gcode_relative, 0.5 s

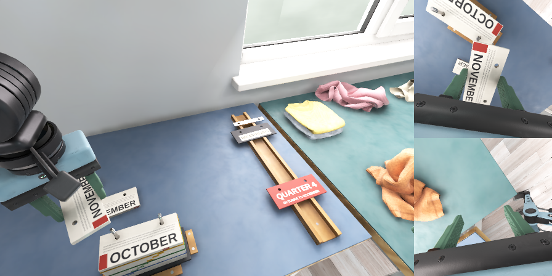R 344 -434 811, 1 0 -100, -99 14 -1, 77. L 392 216 918, 1 1 -100, -61 79 0, 56. Base. Head 0 44. Camera 221 0 1233, 72 0 -69, 0 -100 0

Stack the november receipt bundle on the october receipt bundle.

T2 G91 G1 X-37.3 Y-80.4 Z0.6 A0.4 B0.1 C-50.8 S49.2
